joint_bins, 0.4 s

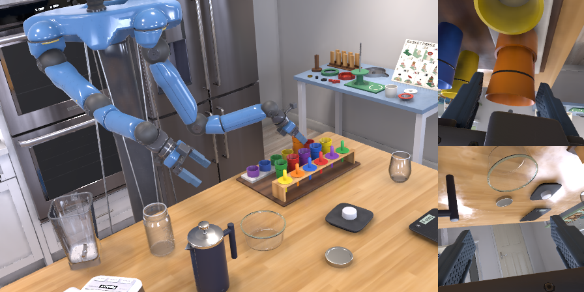R joints -42 65 28 33 -57 -39, 603 390 287, 13 73 -67, -95 27 12, 94. L joints 90 15 89 -15 -68 -156, 27 788 98, -24 57 -79, -92 -38 0, 68. Torso joints 826. Base. Camera 1954 546 1049, -89 -6 -44, -1 99 -11

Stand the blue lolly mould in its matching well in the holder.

128 128 127 128 128 128 255 126 133 142 129 109 124 185 128 128 128 128
